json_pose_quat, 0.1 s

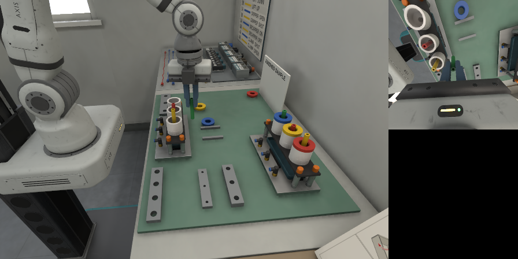R 438 7 999, 1 -1 -100, 98 -19 1, 11. Base. Camera 416 -538 1302, 4 80 -59, 100 -7 -3
{"arm": {"position": [0.438, 0.007, 0.999], "rotation": [0.004, 0.770, 0.638, 0.000], "gripper": 0.011}, "base": [0.000, 0.000, 0.000]}

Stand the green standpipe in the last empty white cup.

{"arm": {"position": [0.413, 0.058, 1.017], "rotation": [0.001, 0.770, 0.638, 0.001], "gripper": 0.008}}
